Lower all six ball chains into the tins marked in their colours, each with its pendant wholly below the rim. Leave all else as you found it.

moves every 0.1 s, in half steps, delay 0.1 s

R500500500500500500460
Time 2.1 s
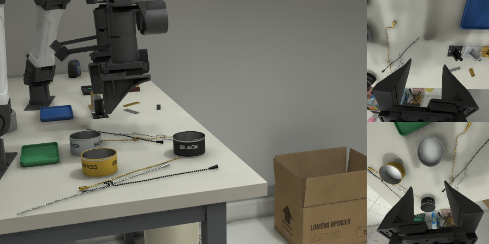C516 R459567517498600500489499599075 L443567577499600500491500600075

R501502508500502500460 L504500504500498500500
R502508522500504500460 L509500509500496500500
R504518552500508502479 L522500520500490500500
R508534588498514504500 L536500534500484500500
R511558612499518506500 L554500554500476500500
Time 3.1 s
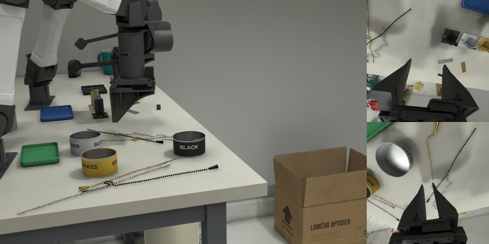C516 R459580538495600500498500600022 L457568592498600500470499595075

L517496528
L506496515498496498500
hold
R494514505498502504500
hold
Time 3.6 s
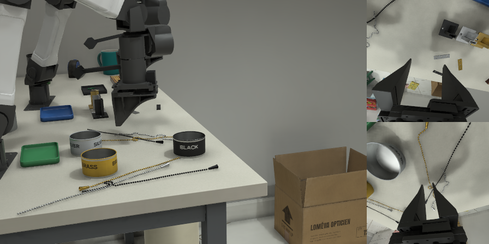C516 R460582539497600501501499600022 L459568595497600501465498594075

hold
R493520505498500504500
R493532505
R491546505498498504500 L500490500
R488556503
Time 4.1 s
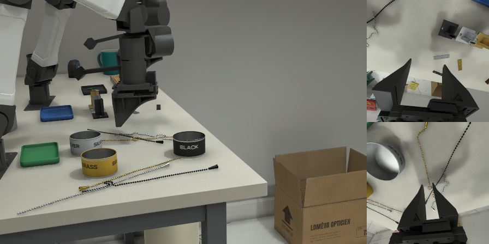C516 R460583539497600501501499600022 L459568595497600501465498594075

R490558503
R494554505500498502500
R497546506
R499542506
R499540506
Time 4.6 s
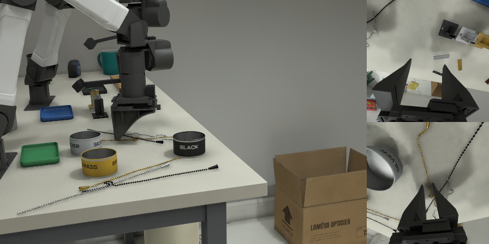C516 R459590539496600500501500600022 L459568595497600501465498594075

R497540506
R496536504
hold
hold
R496536504500498502484
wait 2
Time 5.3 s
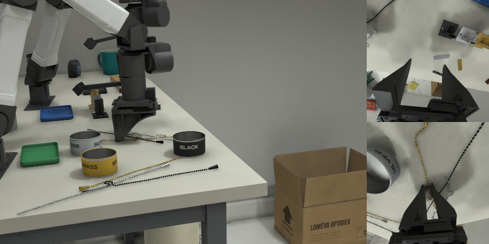C516 R460592539496600501501499600008 L459568595497600501465498594075

hold
R494532503
R494524503
R496508502502498498500
R496478502503498494500
R496442502507498487500
R496398504510498481500
R498358504513498474500
R500336504515498472500
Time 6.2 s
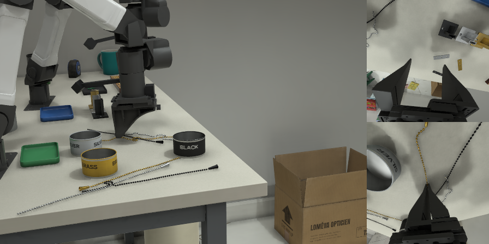C516 R459586539501600504501496600003 L459568595497600501465498594075

R502328502515500472500
R498330496513500474500
R489336489512500479500
R484340480510500481500
R480348468508502481500
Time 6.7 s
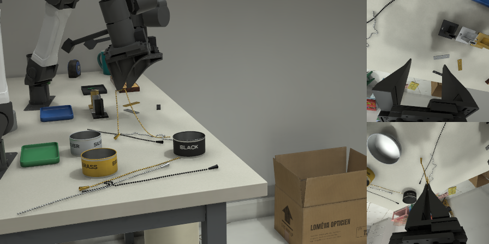C516 R462556541521597515499485599003 L459568595497600501465498594075

R478366450504502481500
R480390428498506486500
R479422404493508491500
R481452385487510493500
R481474369481510496500
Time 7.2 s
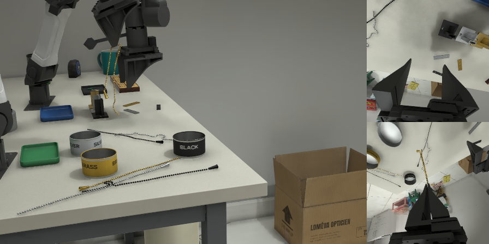C516 R462534532534593518501481598003 L459568595497600501465498594075

R480486357479510494500
R481494351477510495500
R479500351477510497500
R480504363478506499500
R484506379482504498500
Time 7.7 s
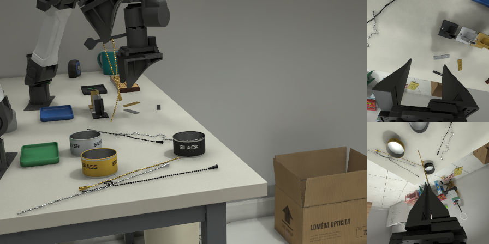C516 R461531507539592504514490599003 L459568595497600501465498594075

R487506401484500500500
R489502421486498500500
R494500444490496497500
R496500464
R498500478
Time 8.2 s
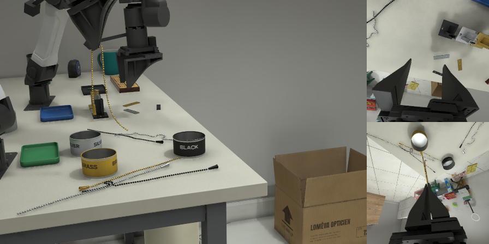C516 R460532490538592494518499598003 L459568595497600501465498594075

hold
hold
R500498498
hold
hold
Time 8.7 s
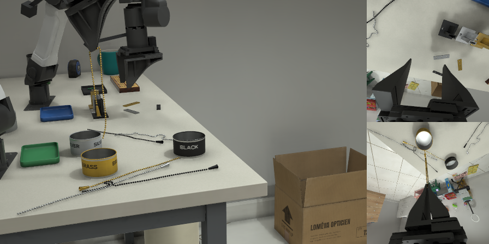C516 R459532488538592493517500599003 L459568595497600501465498594075

hold
hold
hold
hold
hold
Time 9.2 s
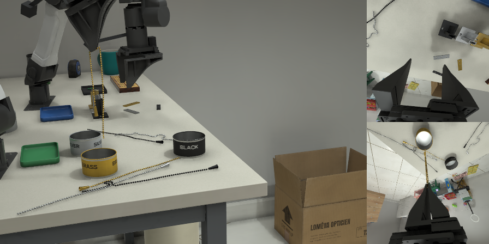C516 R459532488538592493517500599003 L459568595497600501465498594075

hold
hold
hold
hold
hold
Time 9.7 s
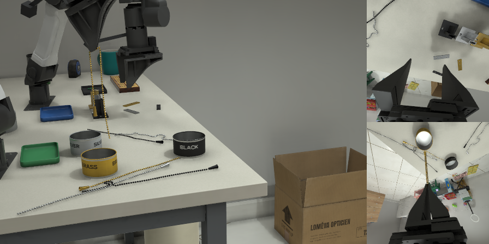C516 R459532488538592493517500599003 L459568595497600501465498594075

hold
hold
hold
hold
hold
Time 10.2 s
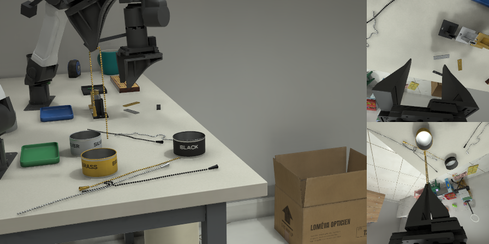C516 R459532488538592493517500599003 L459568595497600501465498594075

hold
hold
hold
R500506498500500498500
R498516498500500500500
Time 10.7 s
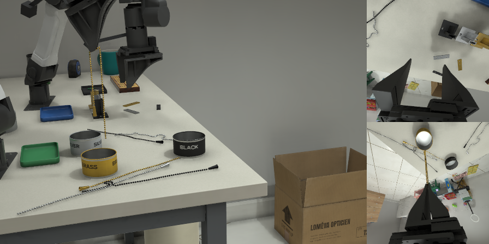C516 R459532488538592493517500599003 L459568595497600501465498594075

R498538498503500506500
R496558500503500510500
R496584500504500516500
R498604500506500519500
R500616502506500521500
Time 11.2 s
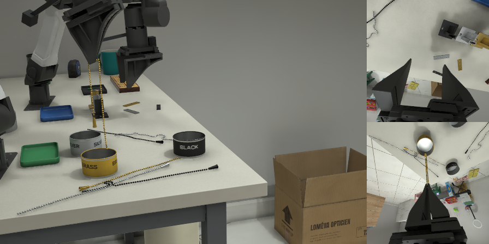C516 R458541488531595495517500599003 L459568595497600501465498594075

R502624502507500523500
R508628501507500523500
R510634499509500525500
R510632499509500523500
R508628499509502523500
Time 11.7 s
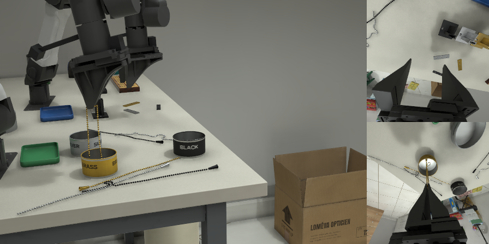C516 R455564489512599499517499599003 L459568595497600501465498594075

R508616499506502519500
R508600501506500515500
R510578501505500509500
R510556501505500506500
R508536501
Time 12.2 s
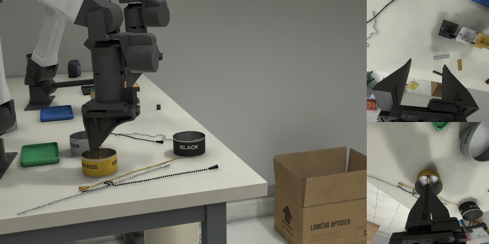C516 R455582489498600502517499598003 L459568595497600501465498594075

hold
hold
R498512500
hold
hold
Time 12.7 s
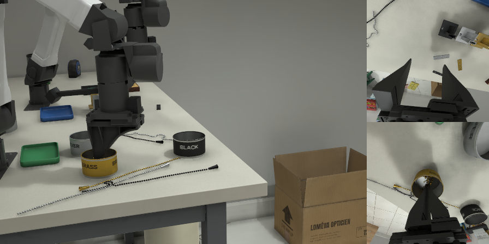C516 R457585489499600502517498598003 L459568595497600501465498594075

hold
hold
R494510501502500504519
hold
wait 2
R494508501
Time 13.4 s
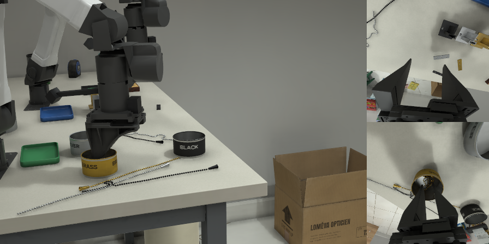C516 R457585489499600502517498598022 L459568595497600501465498594075

R494494501
R496478500
R502452496502496504500
R517428488502488502500
R545430473502474498500
R564450459502458500500
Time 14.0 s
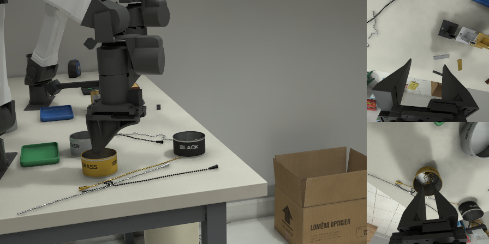C516 R459577488499600502514498599022 L459568595497600501465498594075

R580482443502442504500
R587512434503432508500
R585536434503432506500
R574550439504438504500
R551552454502452502500
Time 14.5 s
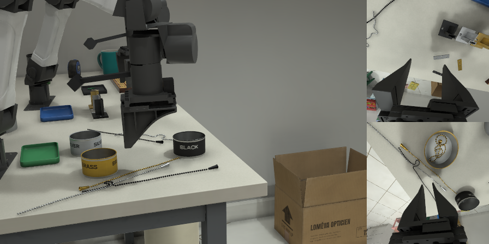C516 R475577478498600502483497598022 L459568595497600501465498594075

R533546468502466502500
R522532479
hold
hold
hold
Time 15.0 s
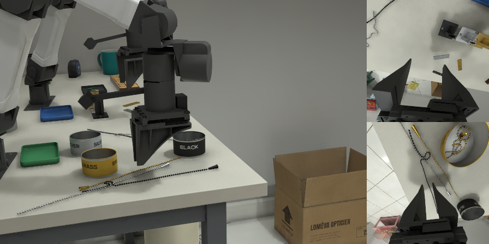C516 R478583475496600503469496595022 L459568595497600501465498594075

R509520493502496498500
R507532493502494498500
R506546495502492496500
R500556496502490498500
R498558498502490500500
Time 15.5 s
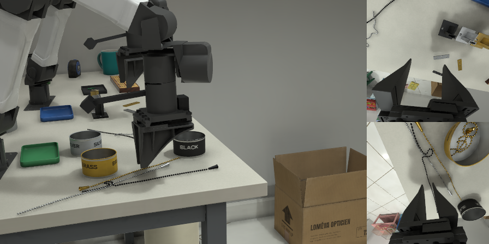C516 R479586474498600502466497594022 L459568595497600501465498594075

R502552498
R508546497
R506544497
R502544500502496502500
R500542500
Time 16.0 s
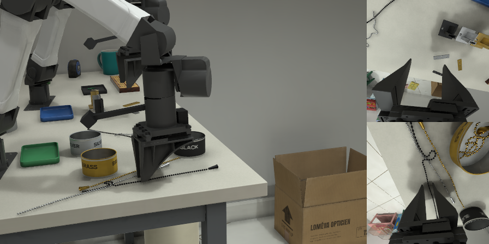C516 R480591474499600502464498593022 L459568595497600501465498594075

R498536500
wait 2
R498536500502498504484
hold
R498536498500498502500
hold
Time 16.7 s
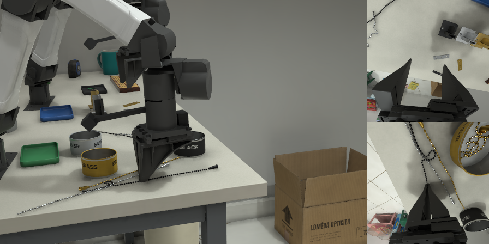C516 R480592474499600503464497593003 L459568595497600501465499594075

R498530498
R498520498500498500500
R500496498498498496500
R500464498497498492500
R502426498494498485500
R504380496492498479500
R504344496489498473500
R506324495489500471500
R506320497489500471500
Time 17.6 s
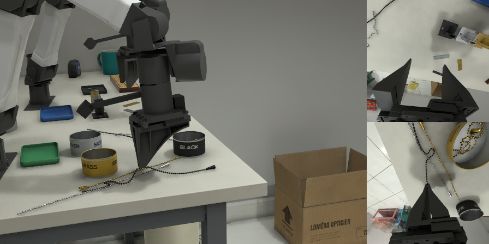C516 R480582475506600501463501593003 L459568595497600501465499594075

R498326502489500475500
R495340513492502479500
R497352528494504481500
R505374548498506484500
R513402565504510485500
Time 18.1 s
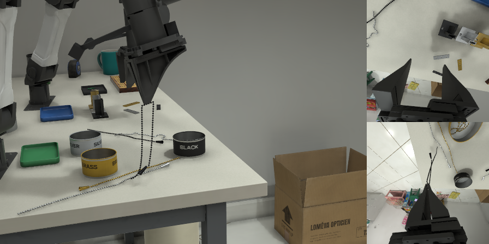C516 R485549475528596494465515592003 L459568595497600501465499594075

R521434582509514489500
R531468597515518494500
R545494612518520498500
R558510620520524498500
R564516622522524498500
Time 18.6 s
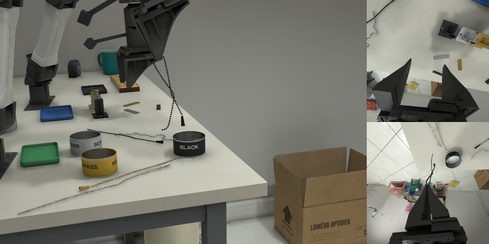C516 R490537489537593498469514594003 L459568595497600501465499594075

R561512612520526496500
R557504596517524494500
R549502579515522492500
R541500560511518495500
R531502543509514495500
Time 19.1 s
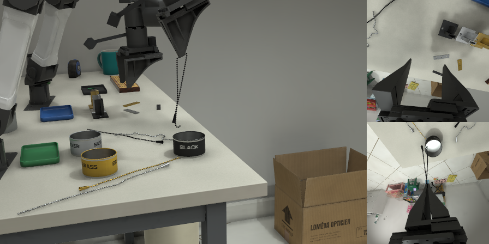C516 R501539509539592505478504597003 L459568595497600501465499594075

R525502527506512497500
hold
R511504511
hold
hold
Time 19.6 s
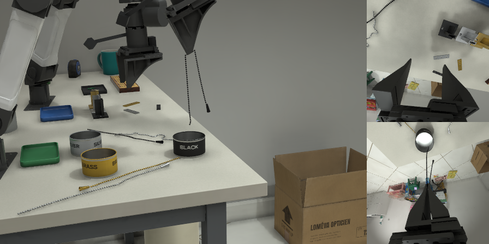C516 R504538514541591506484500599003 L459568595497600501465499594075

hold
hold
hold
hold
hold
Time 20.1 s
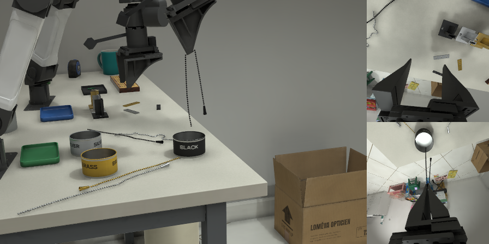C516 R504538514541591506485500599003 L459568595497600501465499594075

hold
hold
hold
hold
hold
